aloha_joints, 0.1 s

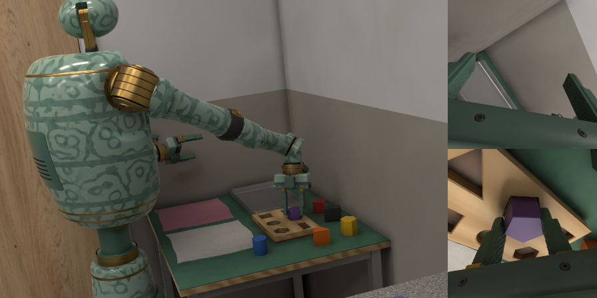R joints 61 1 -58 15 76 -97 9, 524 -218 47, -21 -15 -97, 58 -82 0, 42. L joints -18 4 -1 119 35 -14 21, 449 222 229, 99 -14 -5, -7 -70 71, 110. Torso joints 448. Base. Camera -538 -1502 656, 53 82 -22, 82 -56 -12
[-0.312, 0.061, -0.012, 2.077, 0.605, -0.247, 0.370, 1.00, 1.066, 0.017, -1.010, 0.266, 1.320, -1.691, 0.155, 0.38, 0.448, 0.000, 0.000, 0.000]

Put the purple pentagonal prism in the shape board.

[-0.310, 0.060, -0.011, 2.076, 0.604, -0.250, 0.370, 1.00, 1.074, -0.002, -1.012, 0.217, 1.314, -1.659, 0.126, 0.29, 0.447, 0.000, 0.000, 0.000]
